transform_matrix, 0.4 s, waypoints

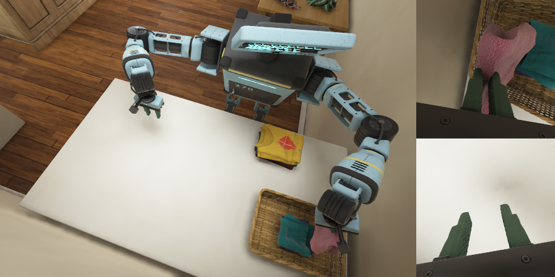R 409 -405 186, 0 0 -100, 3 -100 0, 40. L 643 406 245, 6 52 -85, 1 -85 -52, 10. Base. Camera 839 -26 969, -45 -11 -88, -33 94 5
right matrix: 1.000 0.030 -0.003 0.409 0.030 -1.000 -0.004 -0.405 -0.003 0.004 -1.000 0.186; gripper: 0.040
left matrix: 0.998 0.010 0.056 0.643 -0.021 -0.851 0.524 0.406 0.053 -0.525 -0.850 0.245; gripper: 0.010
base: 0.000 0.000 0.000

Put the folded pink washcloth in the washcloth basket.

left matrix: 0.998 0.014 0.058 0.666 -0.026 -0.771 0.636 0.425 0.054 -0.636 -0.770 0.202; gripper: 0.006
